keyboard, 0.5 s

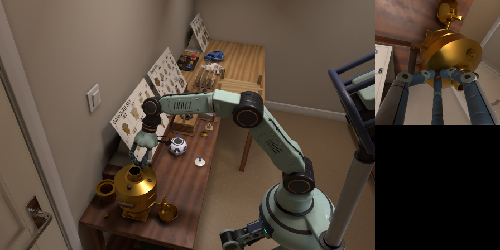R -142 811 788, -21 92 -32, -40 -38 -83, 10, tips 0 -14 143, 12 7 143, -10 6 143. Base. Camera 1039, 4 61 79, 100 -6 0

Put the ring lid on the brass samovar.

> r1 z24 thumb 0 -17 4 index 20 10 8 middle -19 11 8
